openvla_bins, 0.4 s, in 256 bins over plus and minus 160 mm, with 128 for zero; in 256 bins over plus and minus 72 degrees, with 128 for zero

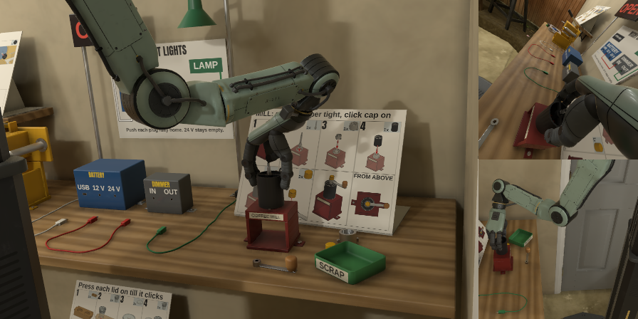R 69 45 1154, 8 96 25, -76 -10 64, 59, tips 20 16 149, 32 94 150, 8 94 150, -14 52 68. Camera 494, -8 -96 -25

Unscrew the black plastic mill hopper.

128 128 128 129 133 129 135 128 131 128 127 127 128 128 127 128 128 126 136
